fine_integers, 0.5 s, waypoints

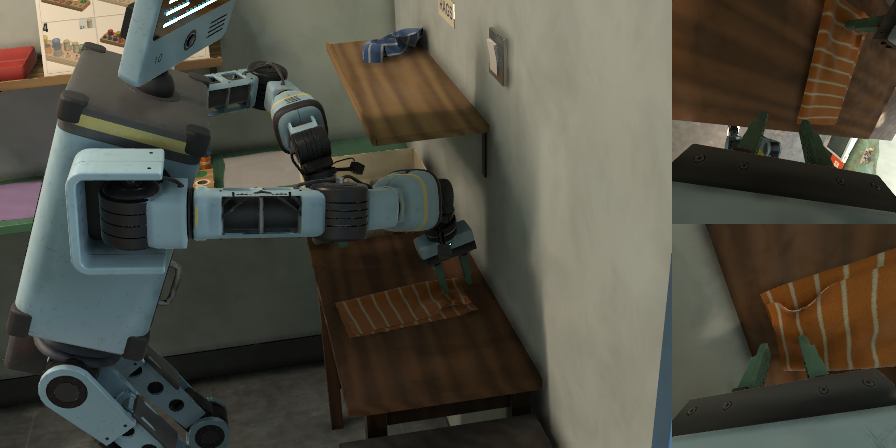R 635 -13 33, 23 3 -97, -97 -7 -23, 41. L 416 103 103, 18 -33 -93, 7 -94 34, 45. Base. Camera 252 -1578 994, 8 89 -45, 99 -13 -8
63476,-1325,3336,-21670,20130,-2253,4057,41601,10319,10299,27855,1364,2334,4492,0,0,0

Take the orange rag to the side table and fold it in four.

63449,-1523,1936,-21684,20149,-2322,4057,41609,10254,10276,27854,1362,2337,4492,-1,-43,-1
